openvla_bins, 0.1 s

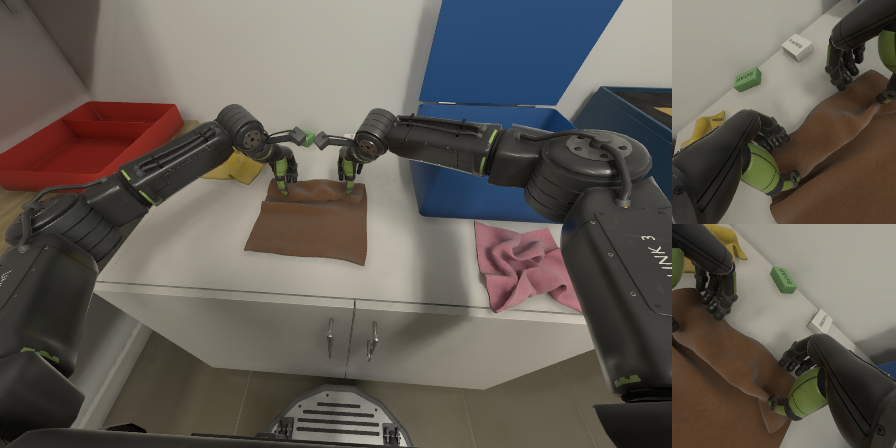R 26 -111 676, -9 68 72, -18 -73 66, 42, tips 15 18 124, 21 75 125, 4 76 125, -13 76 122, -27 78 109. L -125 -105 670, 10 73 68, -17 68 -71, 42, tips 15 -18 124, 22 -75 125, 4 -76 125, -13 -76 122, -28 -78 109. Base. Head 3 49. Camera 481, 0 -66 -75

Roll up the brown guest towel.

128 125 129 128 129 129 113 128 128 128 128 128 128 128 128 128 128 128 128 128 128 128 128 125 130 128 128 128 118 128 128 128 127 127 128 128 127 128 128 128 128 128 128 128 128 128 128 128 128
